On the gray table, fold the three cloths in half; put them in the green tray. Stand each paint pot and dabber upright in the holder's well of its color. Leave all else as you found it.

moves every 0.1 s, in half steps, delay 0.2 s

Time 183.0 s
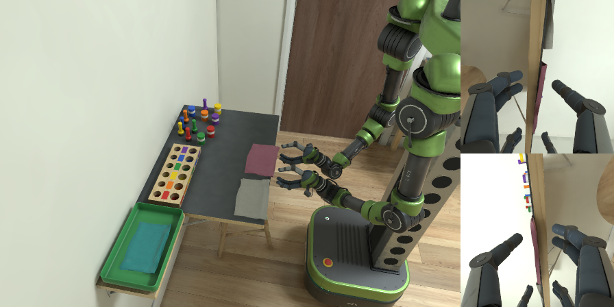C543 R560763529402500519500600500047t500467646i512531647m488531647e674731557 L552763493402500519500400500046t500532645i512469647m488469646e644732422

R459502507 L457500509
R459500507 L457500509
R461500508 L457500509
R466504507 L461502508
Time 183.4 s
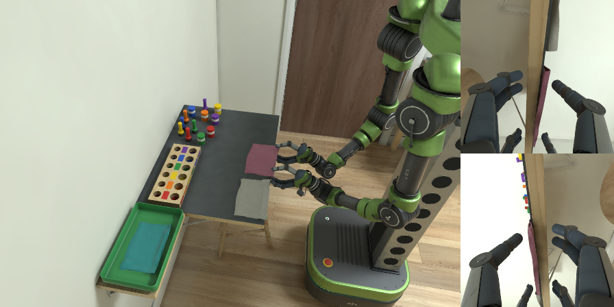C543 R554763531402500519500600500047t500467646i512531647m488531647e671732554 L546763495402500519500400500046t500532645i512469647m488469646e643732425

R472508506 L466506505
R483514504 L479514503
R491516502 L489518502
R498518500 L498518502
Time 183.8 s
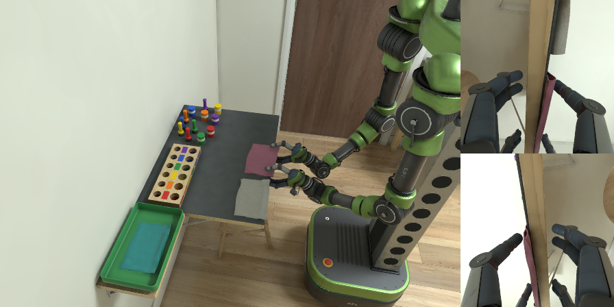C543 R548765532402500519500600500047t500467646i512531647m488531647e667733550 L539765496402500519500400500046t500532645i512469647m488469646e640733431

R500514500 L502516500
hold
R500504500
hold
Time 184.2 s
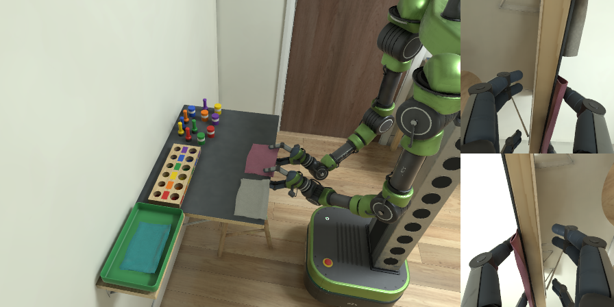C543 R547767532402500519500600500047t500467646i512531647m488531647e665733549 L539767496402500519500400500047t500533645i512469647m488469646e638733433

Rt500502500 Lt500498500
R502500498 L504500499
R506500499t500503500 L507500497t500497500
R509500498t500504499 L513500497
R511500498 L515500495t500496500
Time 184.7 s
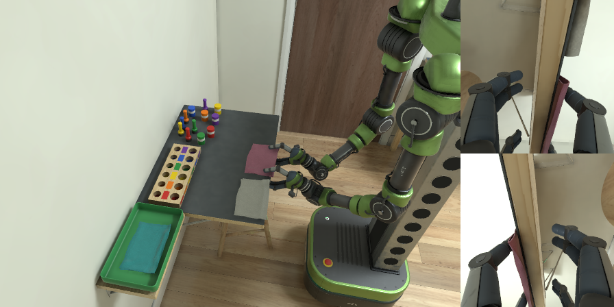C543 R547767532402500519500600500048t500466646i512531647m488531647e665733549 L539767496402500519500400500048t500534646i512469647m488469646e638733433

R513500497t500505499 L519500496
R515500497 L519500496t500495499
R513500497 L519500496t500495499
R511500498t500505499 L515500497
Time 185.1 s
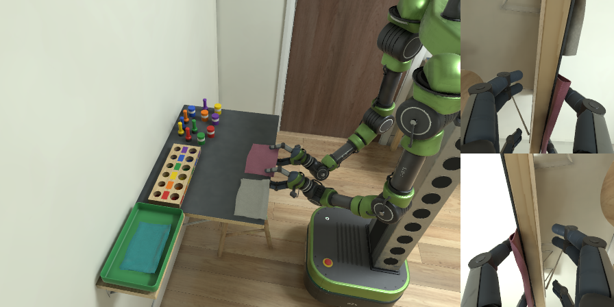C543 R549767531402500519500600500048t500466646i512531647m488531647e666733550 L541767496402500519500400500048t500534646i512469647m488469646e639733431

L511502496t500495499
R506500499t500505499 L507500497
R504492501t500505499 L504492499
R504484501t500506499 L504484499t500494499
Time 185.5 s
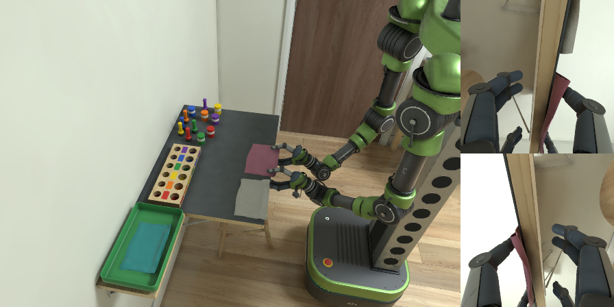C543 R550767531402500519500600500047t500467645i512531647m488531647e666733551 L543767495402500519500400500047t500533646i512469647m488469646e640733430

R508482500 L507480497
R513484497t500503500 L511484496
R522490495t500499501 L519490496t500501500
R528494494t500496501 L526494494t500504500
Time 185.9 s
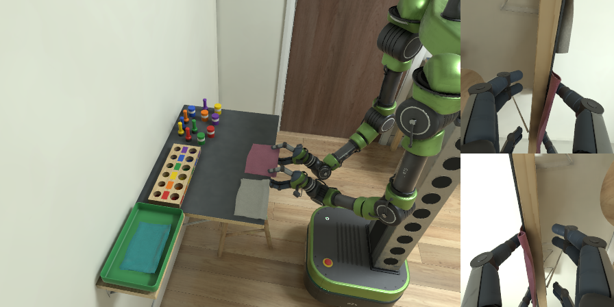C543 R550766531402500519500600500043t500471645i512531647m488531647e668733551 L544766495402500519500400500043t500529645i512469647m488469646e641733428

R526496496 L528496496
R521498497 L523498497
L515500497
R508500500
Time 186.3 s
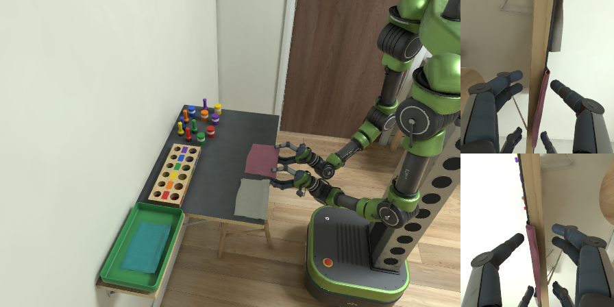C543 R554764530402500519500600500045t500469646i512531647m488531647e671732553 L547764494402500519500400500045t500531645i512469647m488469646e642733426

hold
hold
hold
R500498498t500504500i500496500m500496500 L500498500t500497500i500504500m500504500
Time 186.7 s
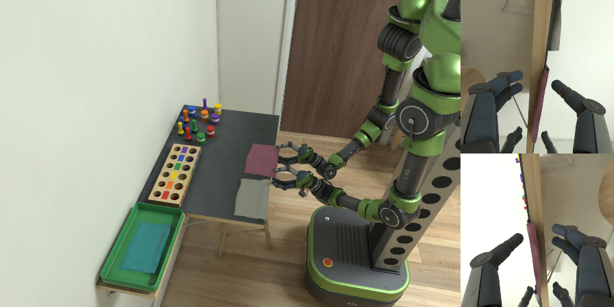C543 R556764530402500519500600500046t500468646i512531647m488531647e671732554 L549764494402500519500400500046t500532645i512469647m488469646e643732425

R500496498t500505500i500495500m500495500 L500496500t500496500i500505500
R500494498t500505500m500495500 L500494500i500505500m500504500
R500494500500500498500t500505500i500495500m500495500 L500494500500500498500t500496500i500505500m500504500
R500494500t500505500i500495500m500495500 L500492500t500496500i500505500m500504500
R500494500t500505500i500495500m500495500 Li500505500m500504500
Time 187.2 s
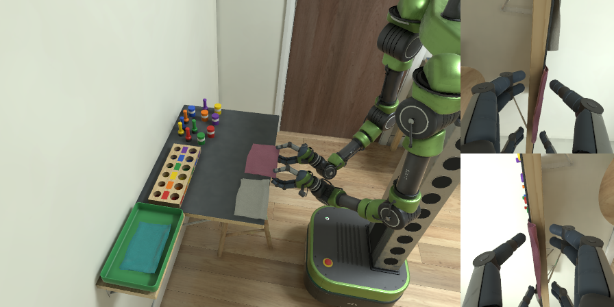C543 R556764530402500519500600500037t500473646i512527647m488527647e671732554 L549764494402500519500400500038t500528645i512473647m488473646e643732425

R500494500498500498500t500505500i500495500m500495500 L500494500498500498500t500496500i500505500m500504500
R500494500499500496500t500505500i500495500m500495500 L500494500499500496500t500496500i500505500m500504500
R500492500499500496500t500505500i500495500m500495500 L500492500i500505500m500504500
R502492500499500496500t500505500i500495500m500495500 L500494500499500496500t500496500i500505500m500504500
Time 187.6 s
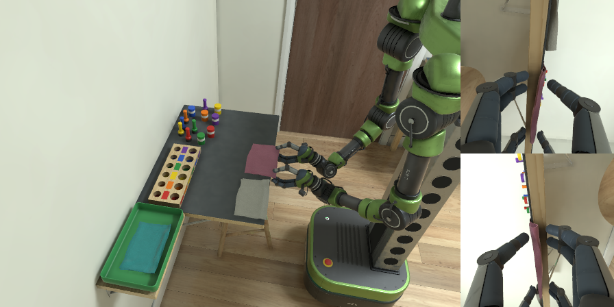C543 R555763530402501519501600500025t500479646i512522646m488521647e672732555 L549763494402501519499400501029t500524645i512479647m488477646e643732424

R502494500499500496500t500505500i500495500m500495500 L500494500499500496500i500505500m500504500
R502494500499500494500t500505500i500495500m500495500 L500494500499500494500t500496500i500505500m500504500
R502494500499500494500t500505500i500495500m500495500 L500492498499500494500t500496500i500505500m500504500
R500492498499500494500t500505500i500495500m500495500 L502492498499500494500i500505500m500504500
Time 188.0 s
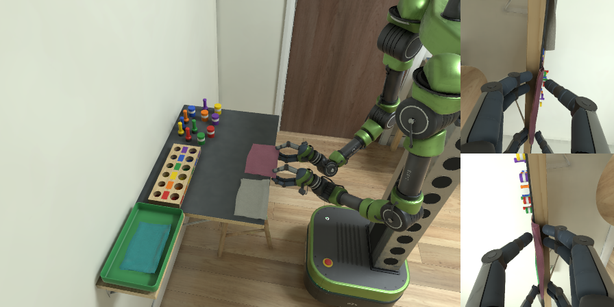C543 R555762530402504519504600499014t500485646i512516647m488516647e674731556 L548762494402504519496400501020t500520645i512484647m488482646e644732423

R500492498497500493500t500505500i500495500m500495500 L502492500498500491500t500496501i500505500m500504501
R500494500497500493500t500505500i500495500m500495500 L502494500i500505500m500504501
R502494500499500494500t500505500i500495500m500495500 L502496500499502494500t500496500i500505500m500505500
Rt500505500i500495500m500495500 Lt500495500i500505500m500506500
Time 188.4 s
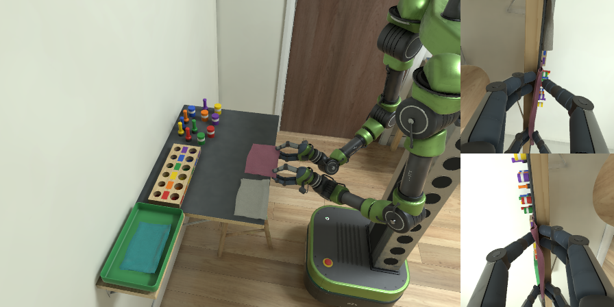C543 R555761530402509519509600498002t500491646i512510647m488510647e676731557 L548761494402509519491400502010t500515646i512491647m488486647e645731420

Rt500506500i500494500m500494500 L500498500t500495500i500505500m500506500
Rt500506499i500493499m500493499 L500498500500500500500t500495500i500505500m500506500
R500500500t500502499i500492499m500492499 Lt500495500i500505500m500506500
Rt500509496i500492497m500492497 Lt500494499m500506499
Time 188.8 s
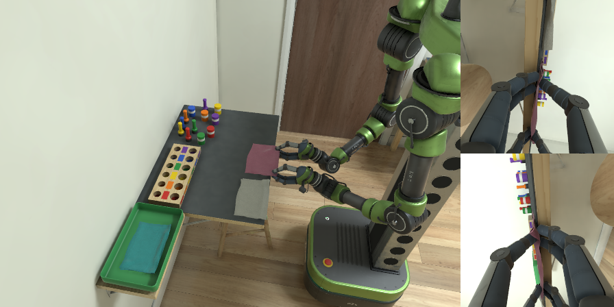C543 R555761530402511519510599498000t500493647i512509648m488507648e676730558 L548761494403511520490401502000t500511646i512495647m488492647e646731419

Rt500521489i500483492m500484492 Lt500495499i500505499m500507499
Rt500531481i500476486m500476486 Lt500486494i500512494m500511495
Rt500534478i500473484m500474484 Lt500476486i500521489m500519490
R502500500t500533478 L502500498t500467479i500528484m500525485
R504500501500500502500 L505500497500500502500
